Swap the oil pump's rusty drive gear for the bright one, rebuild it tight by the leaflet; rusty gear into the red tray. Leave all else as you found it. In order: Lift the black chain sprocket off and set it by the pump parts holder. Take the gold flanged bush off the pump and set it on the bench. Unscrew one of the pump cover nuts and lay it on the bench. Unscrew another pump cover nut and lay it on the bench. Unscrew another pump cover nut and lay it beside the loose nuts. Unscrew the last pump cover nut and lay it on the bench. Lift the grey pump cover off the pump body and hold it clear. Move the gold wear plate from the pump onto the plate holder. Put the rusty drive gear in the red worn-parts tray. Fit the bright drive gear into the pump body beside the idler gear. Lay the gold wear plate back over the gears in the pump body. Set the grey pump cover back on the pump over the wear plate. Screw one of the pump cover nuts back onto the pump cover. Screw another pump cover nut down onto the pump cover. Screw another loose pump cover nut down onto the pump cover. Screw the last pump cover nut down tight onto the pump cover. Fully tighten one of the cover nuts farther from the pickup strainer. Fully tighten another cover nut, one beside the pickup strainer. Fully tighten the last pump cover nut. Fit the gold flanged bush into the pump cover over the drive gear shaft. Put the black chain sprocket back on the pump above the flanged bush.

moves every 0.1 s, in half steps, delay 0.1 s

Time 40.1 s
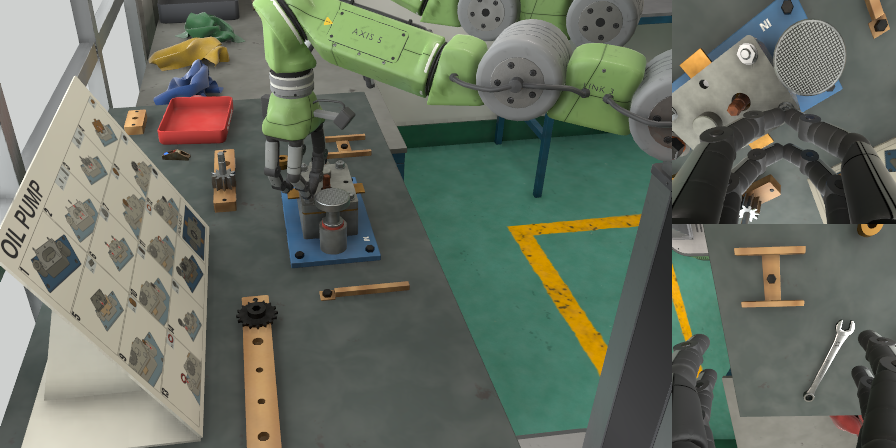C532 R497623569500600500401500487126t518426647i518574646m482574647r482425647e565579536 L485628476500600500473500404000t518507646i518493646m482494646r482505646e556573446

L503502488500438500500t500494497i500510495m500509495r500491495
L503500495500486500500t500500499i500501499m500500499r500500499
L505500503499538502500t500505501i500495501m500495501r500506501
L508500510499578502500i500494501m500494501r500506501
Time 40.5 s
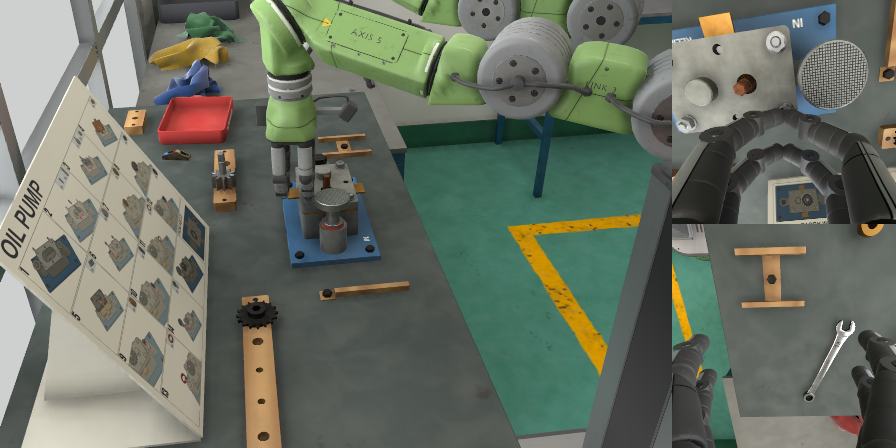C532 R497623569500600500401500487126t518426647i518574646m482574647r482425647e565579536 L485628475500600500493500400000t518507645i518493646m482493646r482506646e556572445

L509500511500598500500t500506502r500505501
L509498511500602500500t500499500i500502500m500502500r500498500
L512500511502602501500t500495500i500505500m500504500r500495500
L514502507500594500500t500499500r500495500
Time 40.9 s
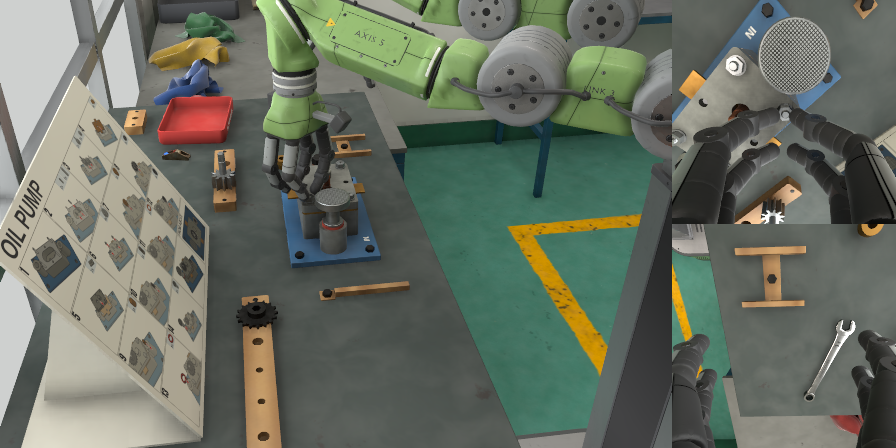C532 R497623569500600500401500487126t518426647i518574646m482574647r482425647e565579536 L487628478500600500430500429006t518511647i518489647m482490646r482510646e557575446

L511502502500558500500i500505500m500504500r500495500
L504502498500512500500t500496498i500507497m500505498r500495498
L497502493500460500500t500486494i500518490m500517491r500483491
L491502489500418500500t500479489i500528483m500527483r500473483
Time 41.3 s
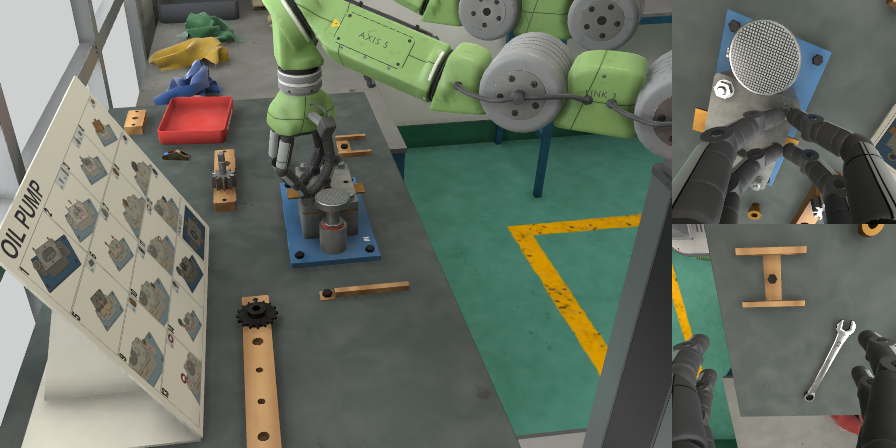C532 R498623569500600500401500487126t518426647i518574646m482574647r482425647e565579536 L488628479500600500412500453000t518508646i518493646m482493646r482506647e557577447

L490502486500398500500i500527483
L492502483500396500500t500480489i500528482m500527484r500473483
L496502481502396501500i500529481m500527483r500473482
L500502483502402501500t500479488e500494493
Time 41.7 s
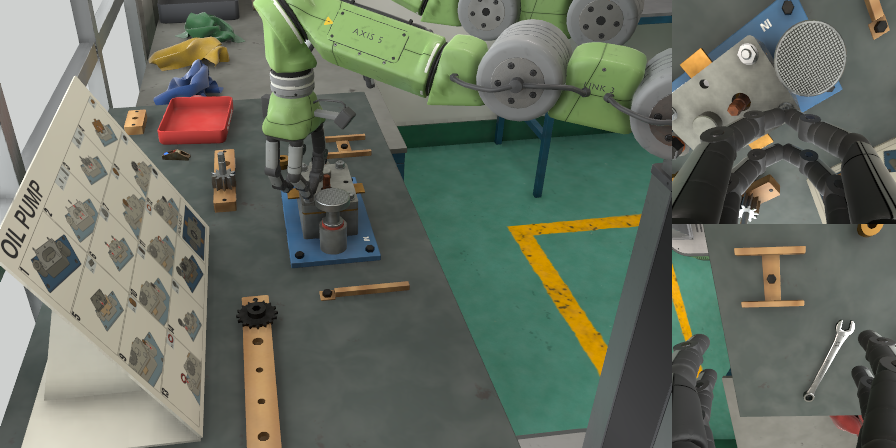C532 R497623569500600500401500487126t518426647i518574646m482574647r482425647e565579536 L485628476500600500473500404000t518507646i518493646m482495645r482504645e557572445

L502502487500438500500t500485492i500522487m500520489r500480488
L503500495500486500500t500496498i500507496m500506497r500495497
L505500503500538500500t500504500i500496500m500495501r500506501
L508500510500578500500t500506501i500494500m500494501r500507501
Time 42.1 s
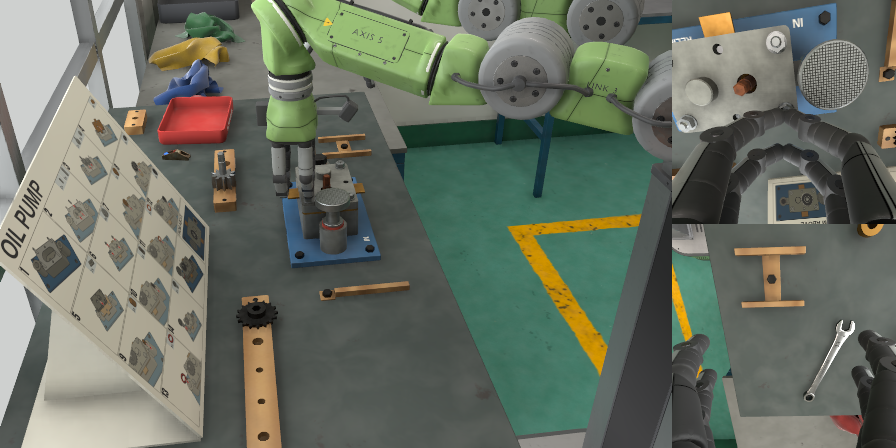C532 R497623569500600500401500487126t518426647i518574646m482574647r482425647e565579536 L485628475500600500493500400000t518507646i518493646m482494645r482506645e557572445

L509500511500598500500t500506501i500494501
L511498512499604502500t500503501i500501501m500501501r500498501
L512500511500602500500m500504501
L513500506500596500500i500505500
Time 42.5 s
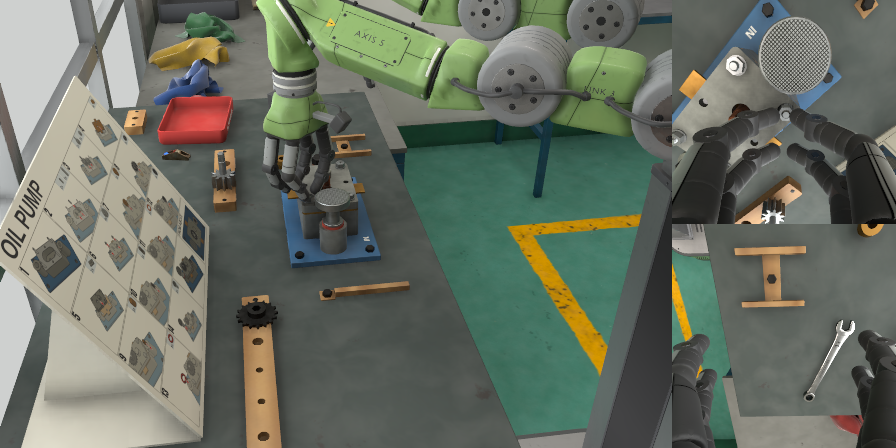C532 R497623569500600500401500487126t518426647i518574646m482574647r482425647e565579536 L487628478500600500424500436006t518512646i518490647m482491647r482509647e557576447

L511500502500560500500i500501500m500505500r500495500
L506500499502522501500t500494498i500509496m500508496r500492496
Li500510496m500508496r500491496
L502500497500500500500t500494498i500510496m500508496
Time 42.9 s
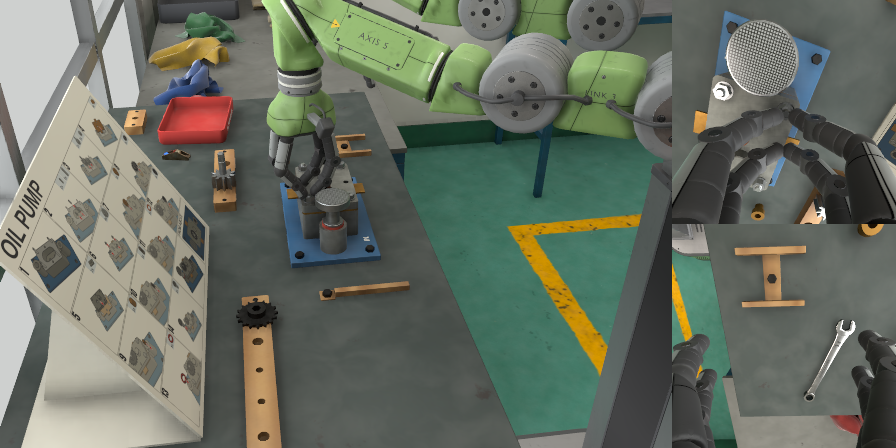C532 R497623569500600500401500487126t518426647i518574646m482574647r482425647e565579536 L488628479500600500409500459000t518508645i518493646m482494646r482506646e558577447

Lt500496498i500510496m500509495r500491495
L499502497500498500500t500496498i500510495m500510495r500489495
L498500496500488500500t500495498i500512495m500512494r500488494
L496500492500454500500t500494498i500513494m500513494r500487494
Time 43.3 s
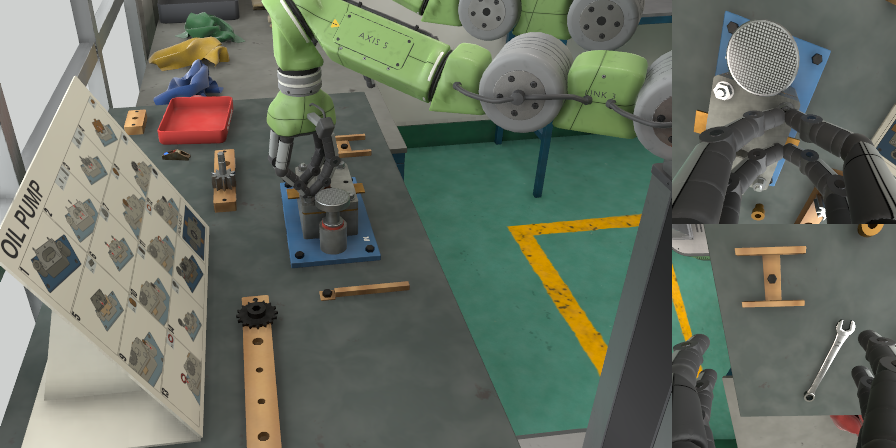C532 R497623569500600500401500487126t518426647i518574646m482574647r482425647e565579536 L488628479500600500410500457000t518507645i518493646m482494646r482505646e557577447

L491500489500418500500t500493497i500514493m500514493r500486493
L491500484500400500500t500492496i500516492m500515492r500485492
L492500483499396502500t500491496i500517492m500517492r500484492
L496500481499396502500t500490495i500518491m500518491r500482491e499490494
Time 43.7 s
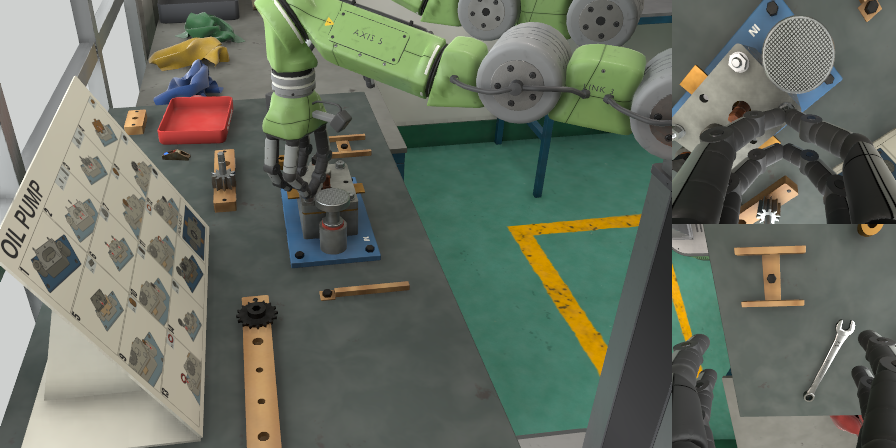C532 R497623569500600500401500487126t518426647i518574646m482574647r482425647e565579536 L486628477500600500456500410000t518507645i518494646m482494646r482505646e556573446

L501500481500404500500e500496493
L502500487500442500500t500493497i500513494m500512494r500488494e501498496
L503500495500488500500t500500499i500503498m500502498r500498498e500500500
L505500503500540500500t500504501i500495500m500495500r500506500
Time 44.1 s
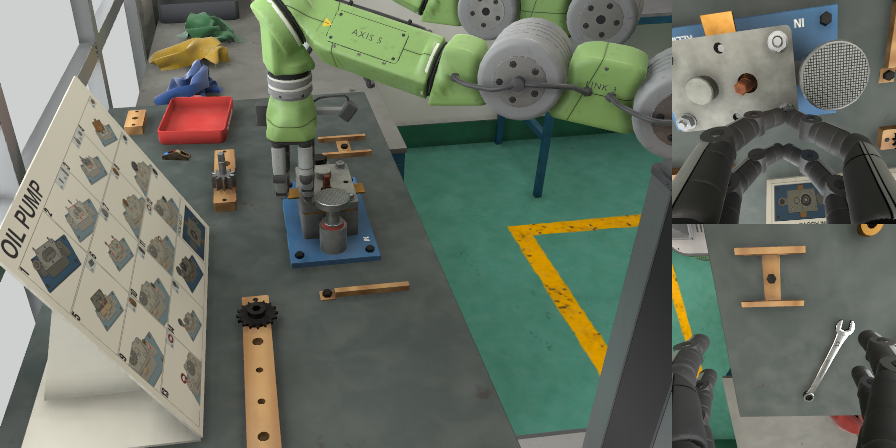C532 R497623569500600500401500487126t518426647i518574646m482574647r482425647e565579536 L485628475500600500498500400000t518507645i518493646m482494646r482505646e556572445

L508500510500580500500t500505502i500494501m500494501r500507501
L509498511500600500500t500504502i500494501m500495501
L511498512500604500500t500500501i500500501m500501501r500498501
L512498511502604501500t500495500i500504500m500504500
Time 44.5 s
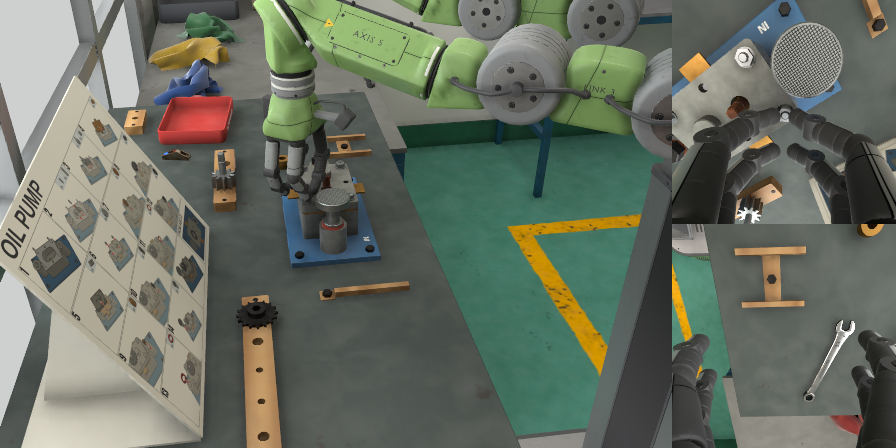C532 R497623569500600500401500487126t518426647i518574646m482574647r482425647e565579536 L486628477501600500445500417007t518511647i518488647m482489646r482511647e556574446

L513502509502594501500i500505500m500505500r500495500
L509500504500558500500t500495500i500503500m500505500r500495500
L506502499500512500500t500496498i500507497m500506497r500493497
L497502493500458500500t500488494i500520490m500519490r500481490
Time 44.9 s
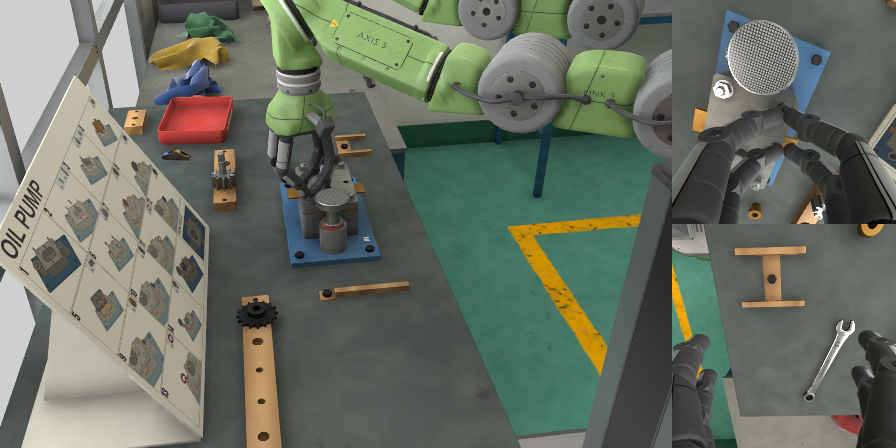C532 R497623569500600500401500487126t518426647i518574646m482574647r482425647e565579536 L488628479500600500410500457000t518506647i518491647m482493647r482507647e557577447

L492502490500418500500t500480489i500530483m500529482r500470482
L493502486500400500500t500478487i500532480m500531480r500469479
L494502484500396500500r500469480
L498502482500394500500m500530481
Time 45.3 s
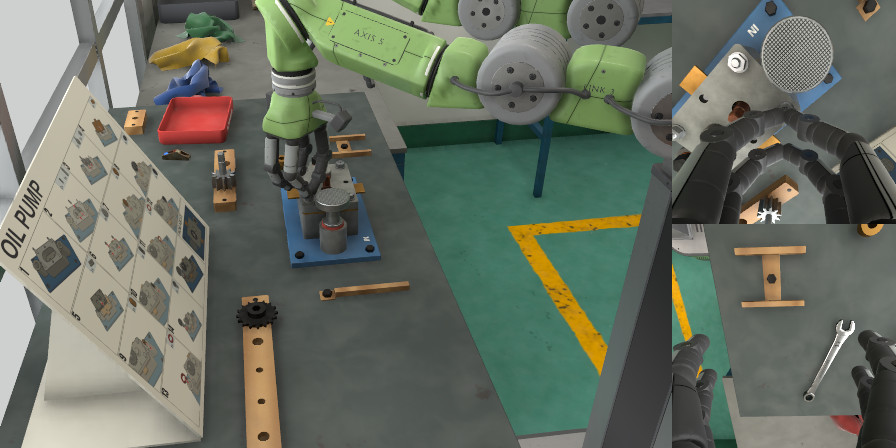C532 R497623569500600500401500487126t518426647i518574646m482574647r482425647e565579536 L486628477500600500455500411000t518506646i518493646m482495646r482505646e556573446

L500502483500402500500i500531481r500470481
L503502488500440500500t500484491i500523486m500522487r500478487
L505500496500486500500t500496497i500508495m500506496r500494496
L507500504500538500500t500505500i500496500m500495500r500506500
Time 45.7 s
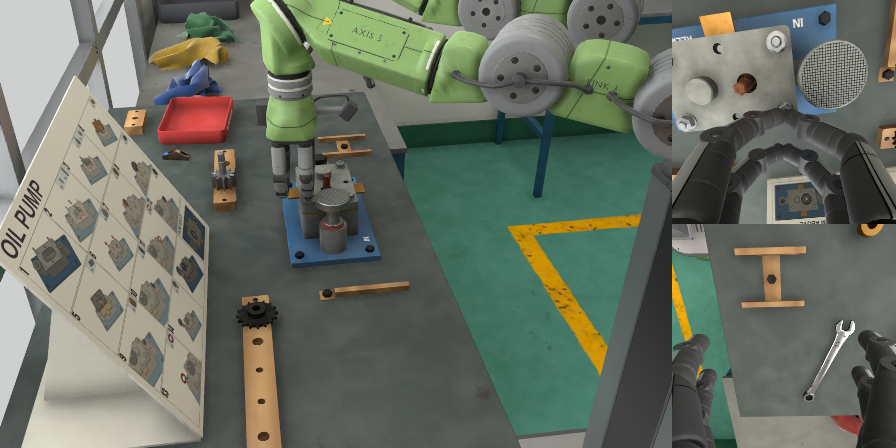C532 R497623569500600500401500487126t518426647i518574646m482574647r482425647e565579536 L485628475500600500497500400000t518506646i518493646m482495646r482505646e557571445

L508500510500580500500t500506501i500495501m500493501r500507501
Re497498501 L509498511500598500500t500506501i500494501r500506501e497524508
L511500512500602500500t500500501i500501501m500501501r500498501
L512500511502602501500t500496500i500505500m500504500
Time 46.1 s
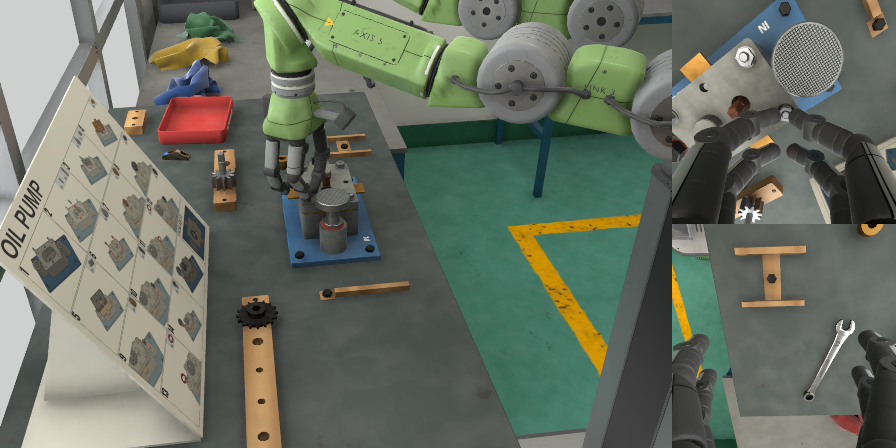C532 R497623569500600500401500487126t518426647i518574646m482574647r482425647e565579536 L486628477500600500445500417007t518512647i518489647m482489646r482511646e556574446

L512500508502594501500i500505500m500505500r500495500
L511502502500558500500t500495500i500505500m500505500r500495500
L504502498500512500500t500496498i500507497m500506497r500493497
L497504493500460500500t500488494i500520490m500518491r500481490
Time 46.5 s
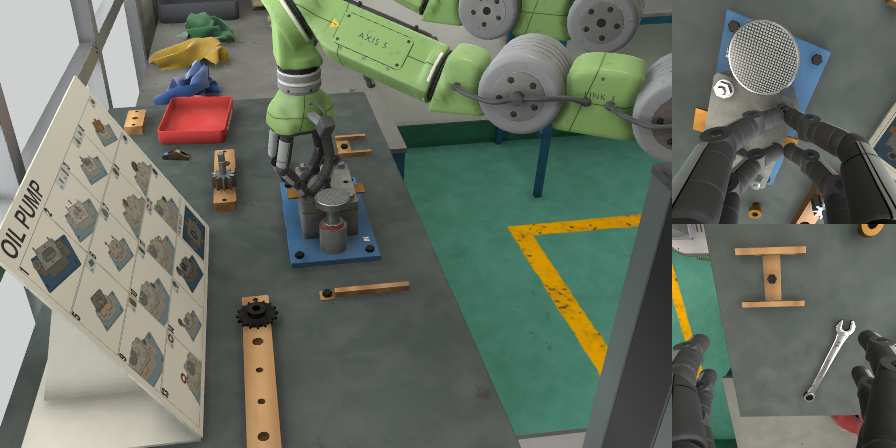C532 R497623569500600500401500487126t518426647i518574646m482574647r482425647e565579536 L488628479500600500410500456000t518507647i518492647m482493647r482506647e557577447

L492504490500418500500t500480488i500531481m500529482r500470481
L491502484500398500500t500477487i500533479m500531480r500468479
L492502483500394500500r500469480
L498502482500394500500m500530481
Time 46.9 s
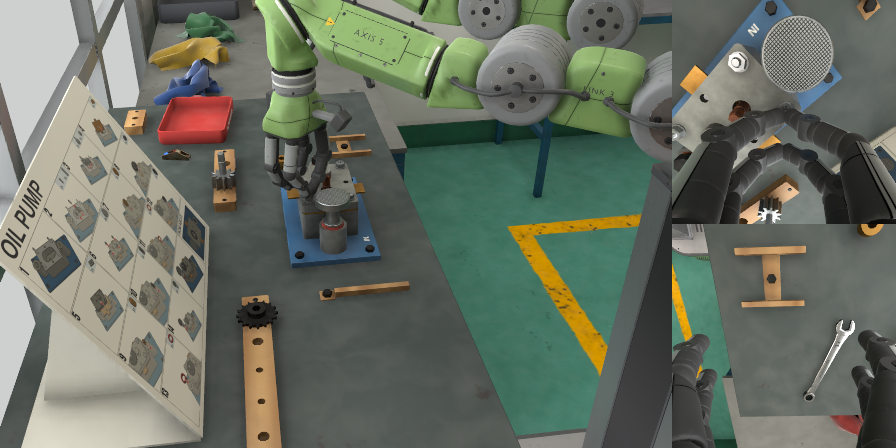C532 R497623569500600500401500487126t518426647i518574646m482574647r482425647e565579536 L486628477500600500455500411000t518507646i518493647m482495646r482504646e556574446

L501502481500402500500t500478488i500532480r500470481
L503502488500440500500t500484491i500524486m500522487r500478487
L506502494500484500500t500496497i500508495m500506496r500494496
L508502503500538500500t500504500i500496499m500495500r500506500
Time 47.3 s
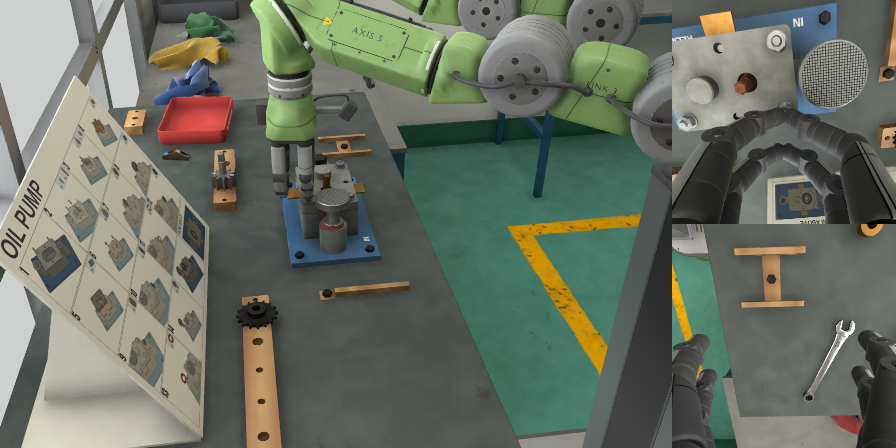C532 R497623569500600500401500487126t518426647i518574646m482574647r482425647e565579536 L485628475500600500498500400000t518507646i518494647m482495646r482505646e557571445

L508500510500580500500t500506501i500494500m500494501r500507501
L509500511500598500500i500493501r500506501
L510500510499602502500t500500501i500501501m500501501r500498501
L513500509499602502500t500495500m500504500r500495500
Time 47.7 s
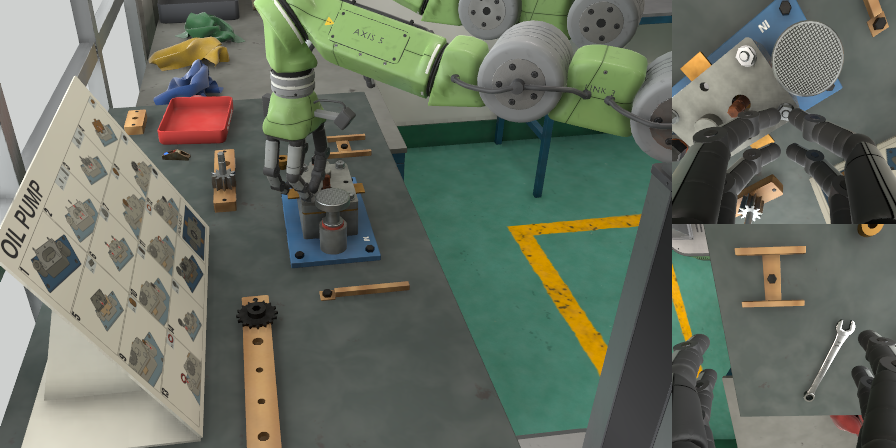C532 R497623569500600500401500487126t518426647i518574646m482574647r482425647e565579536 L486628477500600500445500417007t518512647i518488646m482489646r482511647e557573446

L513500509500596500500t500499500i500505500m500505500
L509502504500560500500i500505500m500505500r500496500
L507502500500522500500t500496498i500507497m500506497r500494497
L504502498t500486494i500518491m500517491r500482490
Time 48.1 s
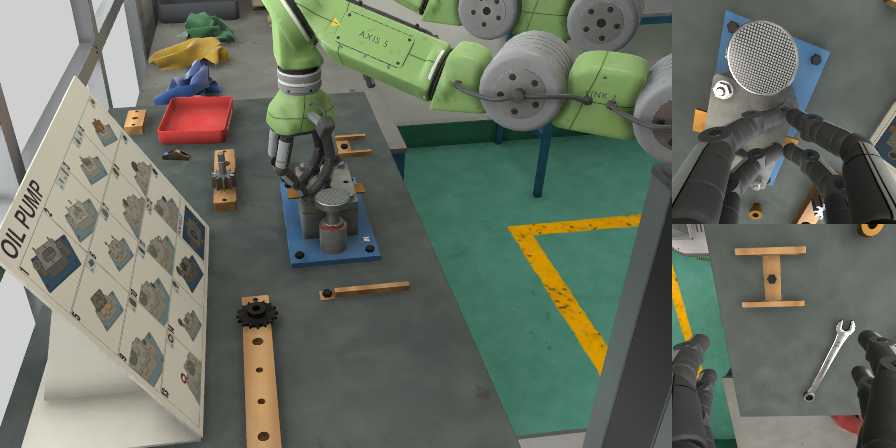C532 R497623569500600500401500487126t518426647i518574646m482574647r482425647e565579536 L488628479500600500409500458002t518510647i518492647m482493647r482507647e558577447

Lt500479489i500528483m500527482r500471482
Lt500478488i500529481m500529481r500470480
L499502497500496500500
L499502497500488500500t500479488r500471481
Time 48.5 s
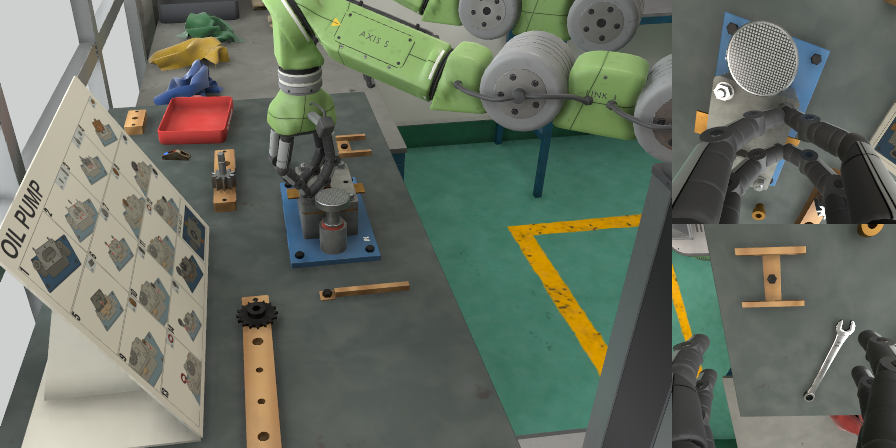C532 R497623569500600500401500487126t518426647i518574646m482574647r482425647e565579536 L488628479500600500409500459000t518507646i518493646m482495645r482505646e558577447

L496502492500454500500
Re497498501 L491502489502418501500e492494497
L490502486502400501500e493492496
Re497506501 L494502484500394500500e494486494
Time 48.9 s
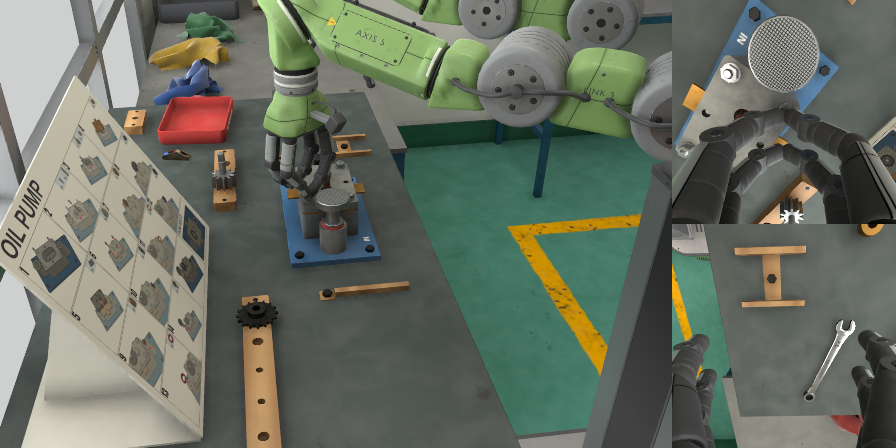C532 R497623569500600500401500487126t518426647i518574646m482574647r482425647e565579536 L487628478500600500432500427000t518506646i518493646m482495645r482505645e557575446

L497502483500394500500
L500502483500402500500m500528482
L503502488500438500500t500485492i500522487m500521488r500479488
L503500495500484500500t500496498i500507496m500506497r500494497
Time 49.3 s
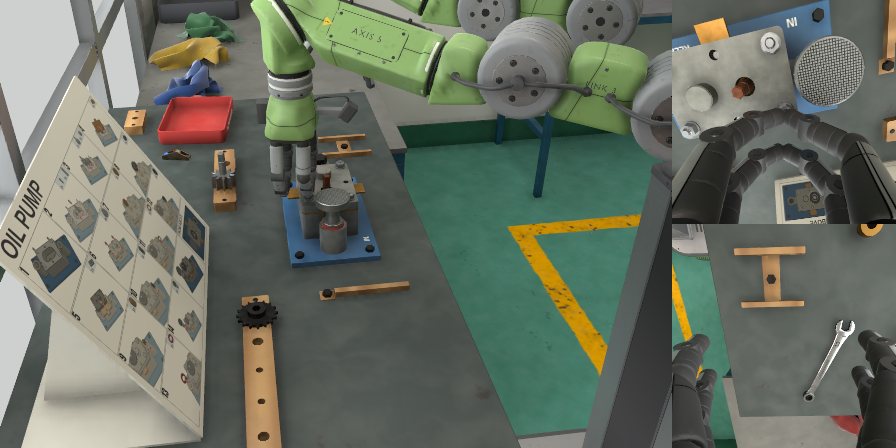C532 R497623569500600500401500487126t518426647i518574646m482574647r482425647e565579536 L485628475500600500498500400000t518506646i518493646m482495645r482505646e556572445

L505500503500538500500t500505501i500496500m500495501r500506501
L508500510500580500500t500506501i500495501m500494501r500507501
L509500511500598500500t500506501i500494501
L509500511502602501500t500499501i500501501m500502501r500497501
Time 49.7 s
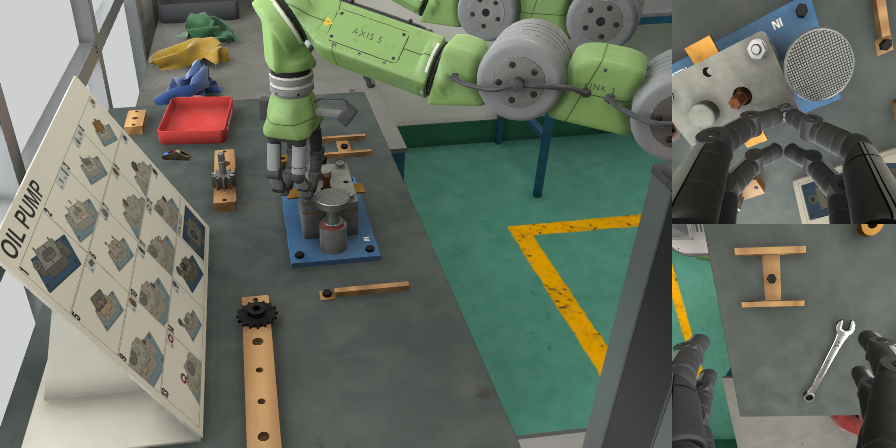C532 R497623569500600500401500487126t518426647i518574646m482574647r482425647e565579536 L486628477501600500461500408004t518510646i518490646m482491646r482510646e556573446

L512500511502602501500t500496500i500505500r500495500
L514500507499594502500t500495500m500505500
L509502504500558500500i500502499r500498499
L506502499500512500500t500493497i500511495m500511495r500489495
